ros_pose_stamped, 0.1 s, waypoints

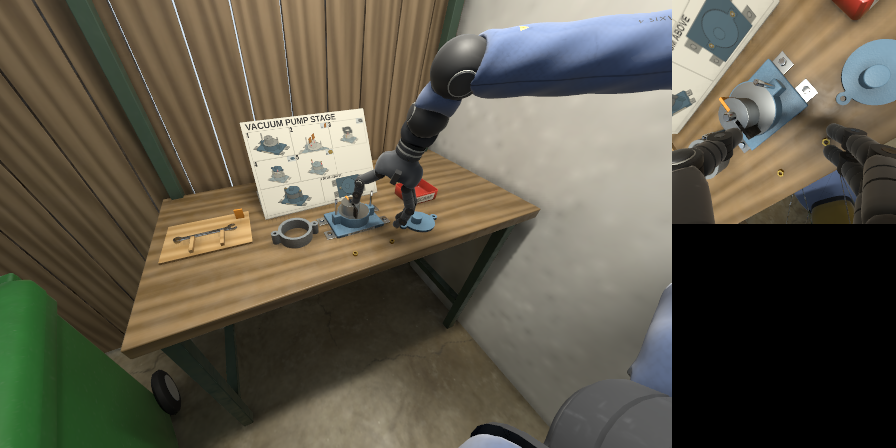R 638 -258 92, 22 20 -95, -54 -79 -29, 108, tips 0 -66 177, 15 65 178, -15 65 178. Base. Head -13 39. Camera 138 -25 474, 76 -17 -63, -22 -98 0
pose: {position: {x: 0.6376, y: -0.2577, z: 0.0924}, orientation: {x: -0.943, y: 0.298, z: -0.078, w: 0.130}}
gripper: {position: 0.1084}
thumb: {thumb_x: 0.0000, thumb_y: -0.0659, thumb_z: 0.1770}
index: {index_x: 0.0152, index_y: 0.0650, index_z: 0.1782}
middle: {middle_x: -0.0152, middle_y: 0.0649, middle_z: 0.1782}
base: {forward: 0.0000, left: 0.0000, turn_left: 0.000}
head: {pan: -0.223, tilt: 0.680}

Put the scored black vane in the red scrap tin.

pose: {position: {x: 0.6375, y: -0.2574, z: 0.0990}, orientation: {x: -0.942, y: 0.298, z: -0.076, w: 0.133}}
gripper: {position: 0.1095}
thumb: {thumb_x: 0.0000, thumb_y: -0.0669, thumb_z: 0.1775}
index: {index_x: 0.0152, index_y: 0.0654, index_z: 0.1781}
middle: {middle_x: -0.0152, middle_y: 0.0651, middle_z: 0.1781}
base: {forward: 0.0005, left: -0.0001, turn_left: 0.000}
head: {pan: -0.214, tilt: 0.679}
